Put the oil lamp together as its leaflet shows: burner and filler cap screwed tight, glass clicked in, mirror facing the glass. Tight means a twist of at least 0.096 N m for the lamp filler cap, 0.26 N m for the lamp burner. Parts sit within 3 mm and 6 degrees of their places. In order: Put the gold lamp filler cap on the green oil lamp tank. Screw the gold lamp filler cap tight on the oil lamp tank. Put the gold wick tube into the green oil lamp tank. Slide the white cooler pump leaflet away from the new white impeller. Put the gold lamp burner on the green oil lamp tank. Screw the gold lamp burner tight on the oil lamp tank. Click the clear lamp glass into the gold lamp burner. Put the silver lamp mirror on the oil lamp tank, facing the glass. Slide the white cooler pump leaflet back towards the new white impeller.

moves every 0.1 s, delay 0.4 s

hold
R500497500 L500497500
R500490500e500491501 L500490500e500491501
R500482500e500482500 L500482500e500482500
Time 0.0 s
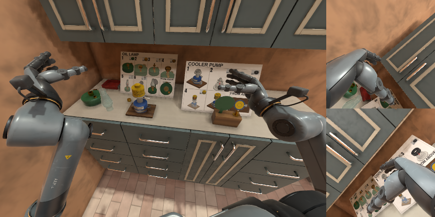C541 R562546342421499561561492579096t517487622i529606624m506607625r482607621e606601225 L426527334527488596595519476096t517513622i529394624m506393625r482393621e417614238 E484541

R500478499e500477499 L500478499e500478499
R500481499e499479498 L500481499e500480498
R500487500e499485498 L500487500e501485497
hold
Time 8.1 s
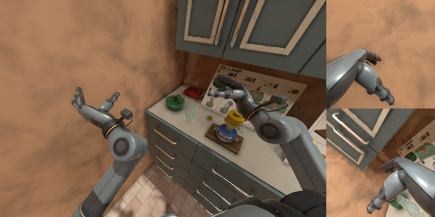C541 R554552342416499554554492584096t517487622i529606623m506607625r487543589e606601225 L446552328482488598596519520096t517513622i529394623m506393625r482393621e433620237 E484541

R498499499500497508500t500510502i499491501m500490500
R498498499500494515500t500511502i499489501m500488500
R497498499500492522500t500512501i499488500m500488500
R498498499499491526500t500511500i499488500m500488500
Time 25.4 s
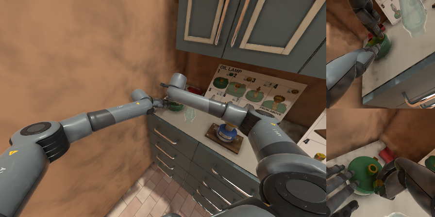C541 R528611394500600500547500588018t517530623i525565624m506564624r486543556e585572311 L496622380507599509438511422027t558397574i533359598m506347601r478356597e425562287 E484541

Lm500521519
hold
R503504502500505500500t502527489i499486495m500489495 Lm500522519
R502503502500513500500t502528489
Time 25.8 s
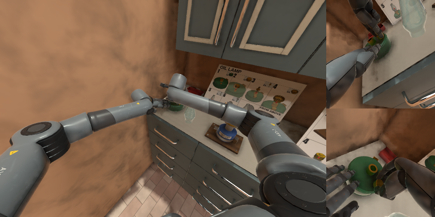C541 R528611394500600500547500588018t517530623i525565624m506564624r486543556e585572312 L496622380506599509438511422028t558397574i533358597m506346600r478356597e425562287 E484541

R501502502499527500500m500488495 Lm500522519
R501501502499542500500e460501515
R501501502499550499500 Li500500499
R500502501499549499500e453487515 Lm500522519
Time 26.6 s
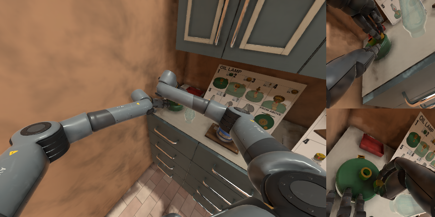C541 R528611394499600500591501541017t516530623i525564624m506564624r486543556e569574317 L496622380507599509438511422028t558397574i533358597m506347601r478356597e425562287 E484541

R501500501500513500500
Rt505526490i499488496 Li500499499
R502501501500500500500
Lm500522519
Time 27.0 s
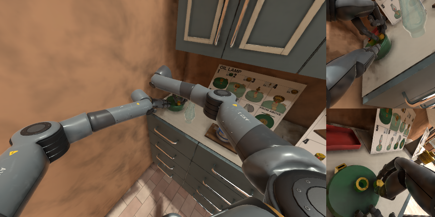C541 R528611394500600500597500477018t515530623i525564624m506564624r486543556e551559322 L496622380507599509438511422028t558397574i533357596m506347601r478356597e424563287 E484541

R500501501 Li500499499 B500500500
hold
hold
hold
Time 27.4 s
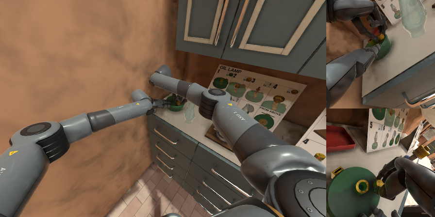C541 R528611394500600500596500472018t516530623i525564624m506564624r486543556e546558322 L496622380507599509438512422028t558397574i533356596m506347601r478356597e424563287 E484541

hold
R501501502500498500500t502514496i500494498m500494498
R501501503499496499500t500499500i500499500m500499500
R501501503499491499500i500501500m500501500
R500502503500483499500t500499500i500502500m500502500 Lm500522518
R500502502500469499500t500499500i500503500m500502500e542494500
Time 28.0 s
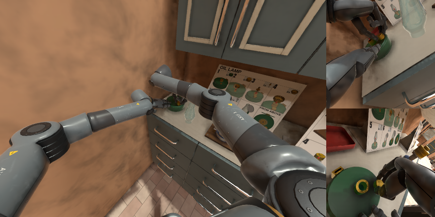C541 R528611394500600500596500472018t516530623i525564624m506564624r486543556e546558322 L496622380507599509438512422029t558397574i534356595m506347601r478356597e424563287 E484541

R499502502500456499500t500499500i500503500m500503500
R499502501499448499500t500495500i500504501m500505500r500498504
R499502500499446499500t501495500m500504501r500499505
R499502500500445499500r500499505e554489484
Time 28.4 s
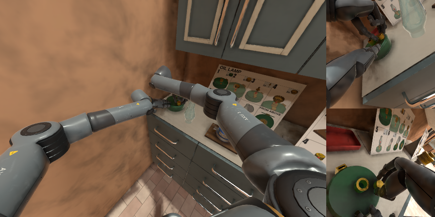C541 R528611395502600500599498490023t516527623i525566624m506566624r486543556e551558322 L496622380507599509438512422029t558397574i534356595m506347602r478356597e424563287 E484541

R499502500500448500500t501499500i500501500r500499505
R499501500500465500500t500501500i500501500r500499505
Ri500501500r500499504 Lm500521517
R498502502500497501500r500499503
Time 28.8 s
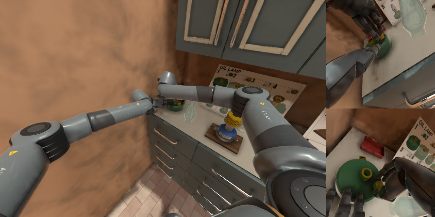C541 R528611394503600502580497561032t516522624i526570625m506571625r487542560e573554320 L496622380507599510438512422028t558397574i534356595m506348602r478356597e424563287 E484541

Lm500520517
hold
R500501502
hold
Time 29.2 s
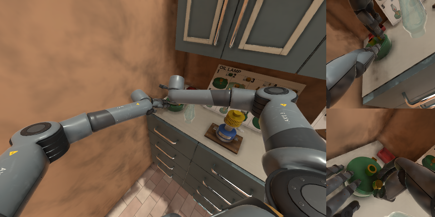C541 R528611394502600503549496587032t517522623i526571625m506571625r487541566e586552315 L496622380507599509438512422028t558397574i534356595m506348602r478356597e424563287 E484541

R499502503
R499502504
Lm500520518
R500502503
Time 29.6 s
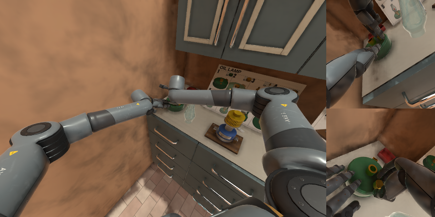C541 R527611394501600503548497587032t517522624i526571625m506571625r487540567e587552315 L496622380507599509438512422028t558397574i534356595m506347601r478356597e424563287 E484541

hold
hold
R499502501500501500500t500503500i500497500m500496500
R499502500500502500500t500505500i500495500m500494500
R499502500500503500500m500494500
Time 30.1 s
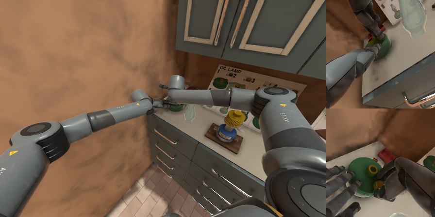C541 R527612395501600503549497587032t517522624i526571625m506571625r487540567e586552315 L496622380507599509438512422029t558397574i534356595m506347601r478356597e424563287 E484541

R499502501500506500500t500504500i500495500m500494499 Lm500520517
R499502502499520500500t500504500i500495500e481503509
R500502502499535500500t501505498i500498499
R499502503500543500500t502519494i499492497m500491496r500500498
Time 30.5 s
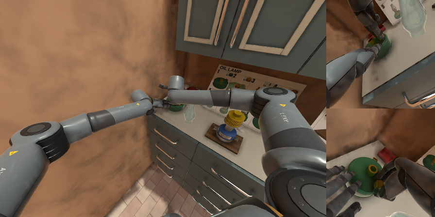C541 R527612394502600503550496586025t517525624i525567625m506567625r487540567e586552315 L496622380507599509438512422029t558397574i534356595m506347602r478356597e424563287 E484541

R499502503500545500500t504531488i499486495m500485493r500500497e455508513
R500501503500545500500t505534486i499484494m500483492
R501501503500543500500t505535485i499483494m500482492r500500497
R501501502499540499500r500500497
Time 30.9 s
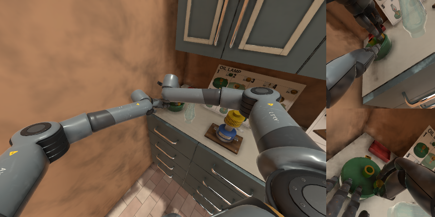C541 R527612394502600502577497563021t516527623i525565624m506564625r487540567e579554318 L496623380507599510438512422028t558397574i534356595m506348602r478356597e424563287 E484541

R501501502499537499500t505533486e446500501
R501501502500528500500t505531488i499486495m500484493r500500497
Rt505528490i499487496m500485494e479495500
R501501501500503500500t504525491i499488496m500486494r500500497
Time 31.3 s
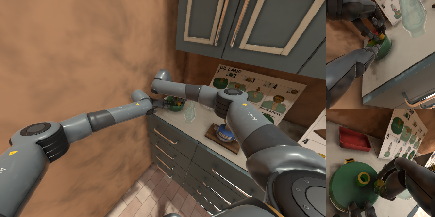C541 R527612394503600501600497504017t516529623i525563624m506564624r487540563e560557322 L496622380507599510438512422029t558397574i534356595m506347602r478356597e424563287 E484541

R501501502t503519494i499492497m500489495r500501497
Rt502514496i500494499m500492497 Lm500519516
R500501502t502516495i499493498m500491496
Rt501508498i500496499m500495498
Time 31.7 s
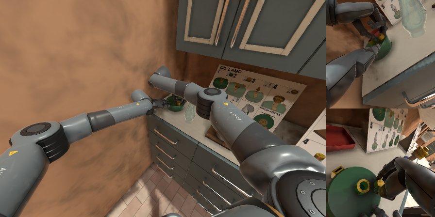C541 R528612394503600499596497472018t516529623i525563624m506564625r487540560e543557322 L496622380507599510438512422028t558397574i534356595m506347602r478356597e424563287 E484541

R501501502500498500500t500501500i500499500m500499500r500499501
R500501502500494500500t500499500i500501500m500501500
R500501502500489500500t500499500i500502500m500502500
R500502502499478500500t500499500i500502500m500502500
R499502502499465499500t500498500i500502500m500502500
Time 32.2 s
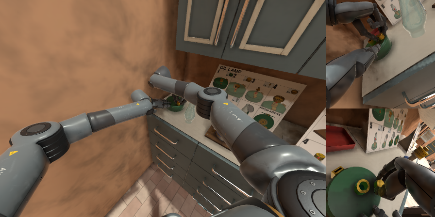C541 R527612394503600499596497472019t516528623i525564624m506564625r487541557e543557322 L496623380507599509438512422029t558397574i534356595m506347601r478356597e424563287 E484541

R499501501500455499500t500495500i500505500m500505500r500500503e552490497
R499501500500450500500r500500505
R499502500499448500500t500498500r500499506 Lm500519517
R500503500499446500500r500500505e552486484
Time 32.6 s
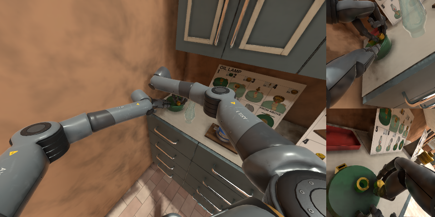C541 R528612394503600500599497490023t516526623i525566624m506566625r487540558e552556323 L496623380507599509438512422029t558397574i534356595m506347601r478356597e424563287 E484541

R500502500499452500500i500501500r500500504
R499500500500473501500 Lm500519517
R499501502500491501500
hold
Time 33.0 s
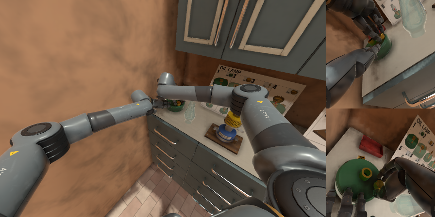C541 R527612394503600502582496557032t516522623i526570624m506571625r487540563e574552320 L496623380507599509438512422028t558397574i534356595m506347601r478356597e424563287 E484541

hold
hold
R500502502500501500500t500501500m500498499
R500502502500502500500t500505500i500496500m500494499
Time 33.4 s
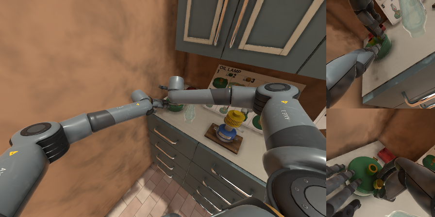C541 R527612394502600504549496587032t516522624i526571624m506571625r487540566e586549315 L496623380507599509438511422029t558397574i534356595m506347601r478356597e424563287 E484541

R499502502499503500500
R499501502499506501500t500505500i500496500m500495500
R500501503500520501500t500504500i500496500m500496500
R500502503500535500500t500504500i500496500m500501500 Lm500519518
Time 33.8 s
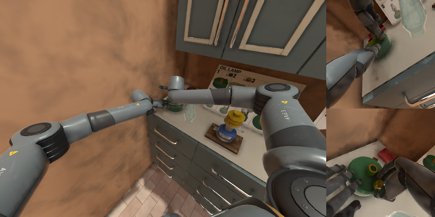C541 R527612394502600504549496587032t516522624i526571624m506571625r487540566e586549315 L496623380507599509438512422029t558397574i534356595m506347601r478356597e424563287 E484541

R499502504500543499500t501499500i500496500e459509514
R499502504500544500500t502514496i500495498m500493497r500501499e455508514
R500502503499544500500t504528490i499489496m500486495r500500497e455509509 Lm500518516
R501502502499544500500t505536484i499485494m500481492 Lm500519517
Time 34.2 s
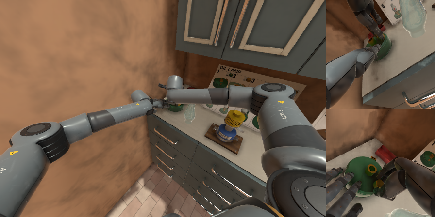C541 R527612394501600503561497579023t516527624i525566624m506565625r487540566e583550317 L496623380507599509438511422029t558397574i534356595m506347601r478356597e424563287 E484541

R501502502500541499500r500500497
R502502502499537499500t504534485i499485495m500482492r500500497e447502500 Lm500518516
R502501502499527500500t504533486r500500497
R501501501500512500500t503531487i499486495m500483493r500500497
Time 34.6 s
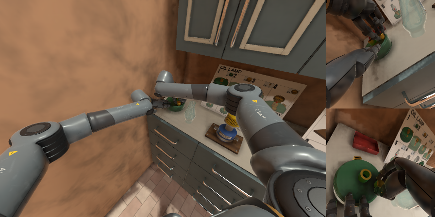C541 R527612394502600501596497527019t517529623i525563624m506565624r487540565e565553322 L496622380507599510438512422029t558397574i534356595m506347601r478356597e424563287 E484541

Rt503529488i499487495m500484493r500500497
Rt503527490i499488496m500485494
R500501502500500500500t502524491i499490497m500487495r500501498
hold
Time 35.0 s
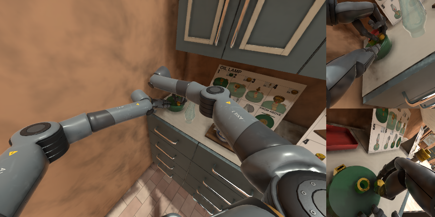C541 R528612394503600499597497474017t517530623i525563624m506565624r487540561e544556322 L496623380507599510438512422029t558397574i534356595m506347602r478356597e424563287 E484541

Rr500501499
Rr500501499
hold
R500501502500500500500 Lm500518515
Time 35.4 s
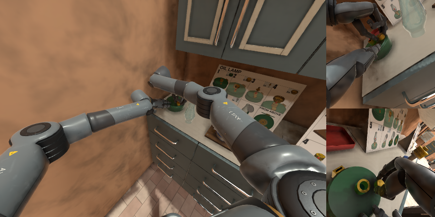C541 R527612394503600499596497471018t517530623i525563624m506565624r487540558e543556322 L496623380507599510438512422029t558397574i534356595m506347601r478356597e424563287 E484541

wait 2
Lm500519516
Rt501516495i500493498m500491496r500501500 Lm500520517
R501502502500498500500t500504499i500498499m500498499r500501500
R502502502500495500500t500499500i500501500m500501500r500499500 Lm500520517
R501502503500490500500t500499500i500502500m500502500r500499500
R500502503500482500500t500499500i500502500m500502500
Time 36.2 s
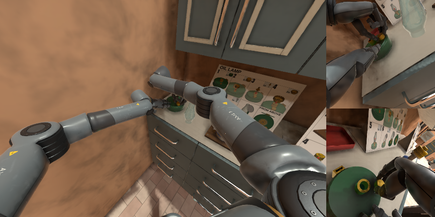C541 R527612394503600499596497471018t517530623i525563624m506565625r487542557e543556322 L496623380507599509438512422029t558397574i534356595m506347601r478356597e424563287 E484541

R500502502500469499500t500499500i500503500m500502500 Lm500521518
R500502501499458499500t500495500i500505500m500505500r500500502
R500501500499452500500t500494500m500504500r500499505e553486494
R500501500499448500500t500495500i500503501m500502500r500499505
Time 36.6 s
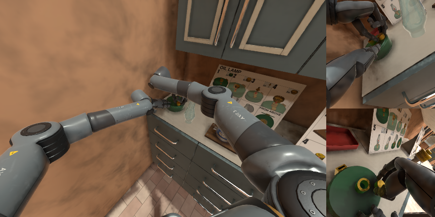C541 R527612394503600500598497482022t517527623i525565624m506567625r487542557e547556322 L496623380507599509438511422029t558397574i534356595m506347601r478356597e424563287 E484541

R499501500500446500500t500498500i500502501r500499506
R499502500500448500500t500501500r500500505
R499502500499466501500r500500504e531491486 Lm500520518
R500501502499487501500
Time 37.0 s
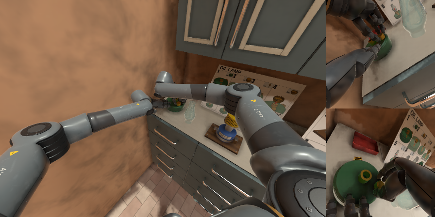C541 R527613394504600502590496544032t517522623i526570624m506571625r487541560e567553322 L496623380507599509438512422028t558397574i534356595m506348601r478356597e424563287 E484541

R499501503
R499501503500500500500 Lm500519517
hold
Rt500502500i500497500m500498500
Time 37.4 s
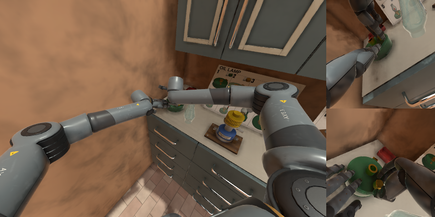C541 R527612393502600503549496587032t517522623i526571625m506571625r487540566e585548316 L496623380507599510438512422028t558397574i534356595m506347602r478356597e424563287 E484541

R500502502500501501500t500505500i499494500m500495500
R499502502500502500500i499494500m500495500
R499502501500503500500t500504500i499493500m500495500
R499502501500505500500t500499500m500495500
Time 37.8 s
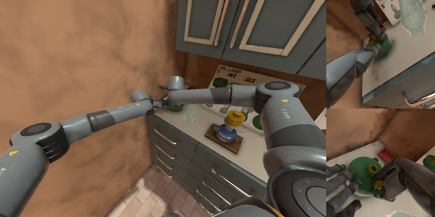C541 R527612394502600503549496587032t517522623i526571625m506571625r487540566e586547315 L496623380507599510438512422029t558397574i534356595m506347602r478356597e424563287 E484541

R500502502499519500500t501510497i499493498m500495498r500500499
R500502502499534500500t502523492i499488495m500490495r500500497
R499503503500542500500t504534486i499483493m500486493e461508514
R499502503500544500500r500500497
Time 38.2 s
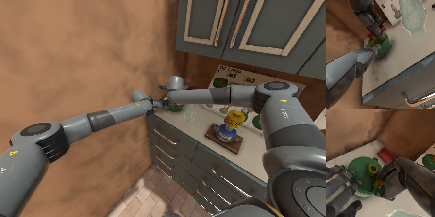C541 R527612393502600504552496585022t517526624i525565625m506566625r487540566e585548315 L496623380507599510438512422029t558397574i534356595m506347601r478356597e424563287 E484541

R500501503500544500500t505534486i499482493m500485493r500500497
R501502503500544500500t506533486
R501502503499541500500t506531488i499483494m500486494r500500497
R501502502499539500500t506529489i499485495m500487495r500500497e447503502 Lm500519517
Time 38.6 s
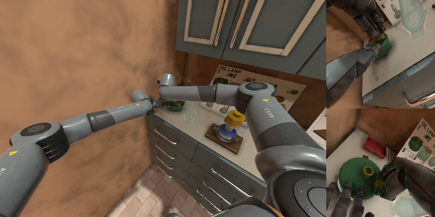C541 R527612393503600502586497551018t516529622i525563624m506564624r487540564e575550320 L496623380507599510438512422029t558397574i534356595m506347602r478356597e424563287 E484541

R501502502500528499500t505527490m500488495
R501501502500513499500t504525491i499486495m500489496r500501498
Rt504523493m500490496r500501498
R501502502500500500500t504519495i499489497m500492497
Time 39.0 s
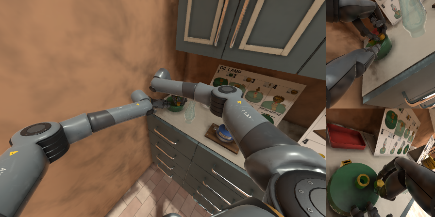C541 R527612394503600499600497491018t516529623i525563624m506564624r487540560e555555323 L496623380507599510438512422029t558397574i534356595m506347601r478356597e424563287 E484541

Rt503514497i499491498m500494498r500501499 Lm500519517
Rt503513496i499492498m500495498r500501499
R501502502500499500500t501507498i500496499m500497499
R501502502500498500500t500501500i500500499m500499500r500499500
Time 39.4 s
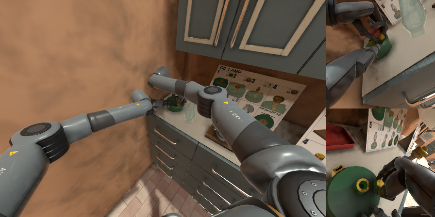C541 R527612394503600499596497472018t516529623i525563625m506564624r487541558e544555322 L496623380507599510438512422029t558397574i534356595m506347601r478356597e424563287 E484541

R500502503500494500500t499500500i500501500m500501500r500499501e508495502
R500502503500488500500t500499500i500502500m500502500
R500502502500477500500t500499500i500502500m500503500 Lm500520516
R500502501499463500500t500497500i500503500m500503500
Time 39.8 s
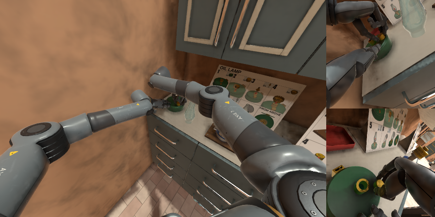C541 R527612394503600499596497473020t516527623i525563625m506564624r486542556e545555322 L496623380507599509438512422029t558397574i534356595m506347601r478356597e424563287 E484541

R499501501499454500500t500495500i501506500m500506500r500499504
R499501501500450500500t500496500m500504500r500499505e551484492 Lm500520517e508500503
R499502500500448500500t501498500r500499506 Lm500519516
R499501500500448500500r500500505
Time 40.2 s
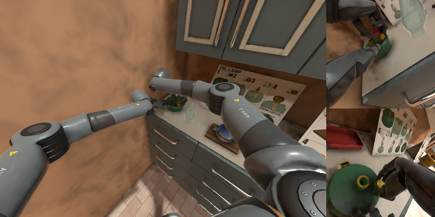C541 R527612394503600501600497499024t516526624i525566625m506567624r487541557e553553323 L496623380507599510438512422028t558397574i534356595m506347601r478356597e424563287 E484541

R499501500500458500500t500501500r500500504 Lm500519517
R500502501500478500500
R499501502
Rr500500501 Lm500520517
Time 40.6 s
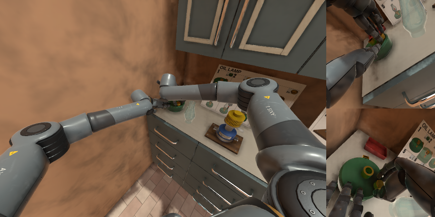C541 R527612393503600503574496567033t517522624i526571625m506571624r487540563e575547320 L496623380507599509438512422028t558397574i534356595m506348601r478356597e424563287 E484541

R500502503499500500500 Lm500520517
hold
hold
R500501501500501500500t500505500i499494500m500495500 Lm500520518
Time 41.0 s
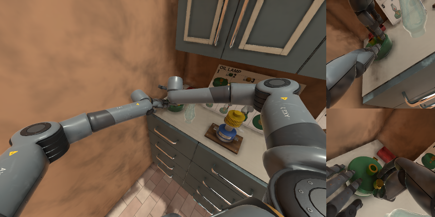C541 R527612393502600504552496585032t516522624i526571625m506571624r487540566e585545316 L496623380507599509438512422029t558397574i534356595m506347601r478356597e424563287 E484541

R499501501500502500500
R499502502500503500500t500505500i499494500m500495500e498498501
R500502503500506501500t500504500i500495500m500495500e495498502 Lm500519517
R500502503500520501500t500501500i500499500m500495500
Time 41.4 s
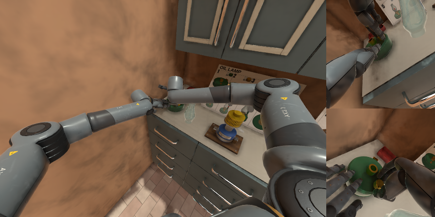C541 R527612393502600503552496585032t516523624i526571625m506571624r487540567e584545316 L496623380507599509438512422028t558397574i534356595m506348602r478356597e424563287 E484541

R500502503499534500500t502513497i499492498m500495498r500500499
R499502503499541500500t504527490i499486495m500490495r500500497
R499502503500543500500t505533487i499483494m500488494e458509512
R500502503500543500500t504529489i499485495m500489495r500500497
